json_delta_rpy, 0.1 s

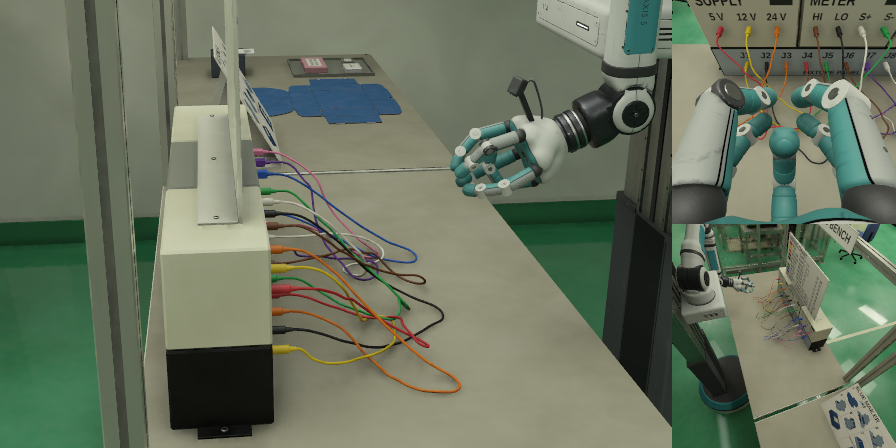R 382 296 259, 91 0 -42, -34 -59 -74, 29, tips 0 -25 147, 24 -8 146, 13 17 146, 13 -17 93, -19 -7 147. Base. Camera 755 1674 716, -12 -93 -35, -99 13 0

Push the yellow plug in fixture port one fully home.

{"arm": {"position": {"x": -1.3, "y": -6.0, "z": 4.9}, "rotation": {"roll": 0.0, "pitch": -0.3, "yaw": 0.0}}}
